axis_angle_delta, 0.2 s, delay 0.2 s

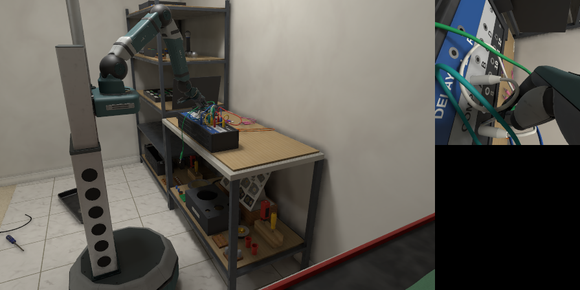R 576 180 930, 50 -28 -82, 55 83 5, 0, tips 12 41 124, 17 50 125, 7 43 74. Base. Camera -73 -1338 1339, 40 85 -35, 91 -42 0

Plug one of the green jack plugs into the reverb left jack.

position: 0.1 0.0 0.0; rotation: -0.09 0.98 -0.18 0.1; thumb: 0.4 1.7 -0.9; index: 0.3 -1.5 -0.9; middle: 0.0 0.0 -0.5
base: 0.0 0.0 0.0
